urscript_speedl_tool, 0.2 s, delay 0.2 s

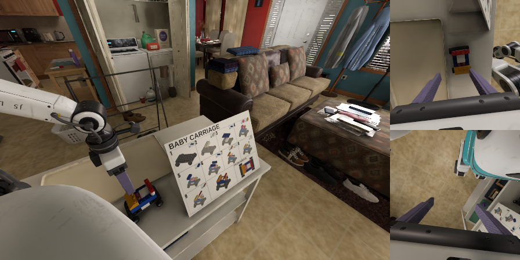R 250 245 -51, 0 100 0, -82 0 57, 128. L -238 433 275, 1 100 1, 62 0 -78, 86. Base. Head 35 38. Camera 593, 0 62 79, 100 0 0

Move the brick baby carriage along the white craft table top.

speedl(in_tool([0.000, 0.000, 0.000, 0.00, 0.00, 0.00]), a=5) # right
rq_move(0) # right
speedl(in_tool([-0.011, -0.030, -0.032, 0.00, 0.00, 0.00]), a=5) # left
rq_move(83) # left
set_base([0.000, 0.000, 0.00])
set_head([0.00, 0.00])
